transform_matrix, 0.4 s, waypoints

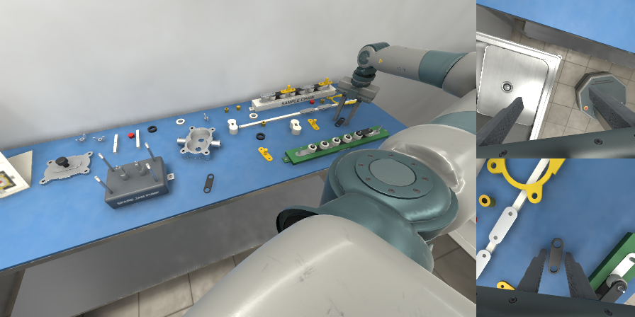R 269 -825 13, -1 0 -100, -100 -5 1, 37. L 451 473 307, 0 0 -100, 0 -100 0, 128. Base. Head -44 49. Camera 108 -55 526, 46 -45 -76, -70 -72 0
right matrix: 0.048 -0.999 -0.006 0.269 -0.999 -0.048 -0.002 -0.825 0.002 0.006 -1.000 0.013; gripper: 0.037
left matrix: 1.000 0.001 -0.002 0.451 0.001 -1.000 0.000 0.473 -0.002 0.000 -1.000 0.307; gripper: 0.128
base: 0.000 0.000 0.000
head: -0.773 0.863

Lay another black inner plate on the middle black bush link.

right matrix: 0.049 -0.999 -0.005 0.269 -0.999 -0.049 -0.003 -0.825 0.002 0.005 -1.000 0.013; gripper: 0.000
left matrix: 1.000 0.001 0.000 0.451 0.001 -1.000 -0.001 0.473 0.000 0.001 -1.000 0.307
base: -0.001 0.000 0.000
head: -0.770 0.863
